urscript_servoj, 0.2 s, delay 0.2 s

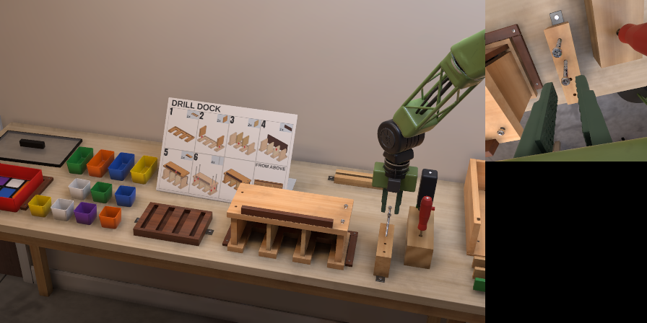R joints 4 29 118 0 33 46, 722 -44 152, 0 0 -100, -76 -65 0, 24. Torso joints 614. Base. Camera -250 1138 1224, 69 -49 -53, -58 -82 1
servoj([0.0663, 0.5078, 2.0592, -0.0006, 0.5795, 0.7995])
rq_move(197)
set_torso([0.614])
set_base([0.000, 0.000, 0.0000])

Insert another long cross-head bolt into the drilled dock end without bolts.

servoj([0.0664, 0.5316, 2.0729, -0.0008, 0.5402, 0.7996])
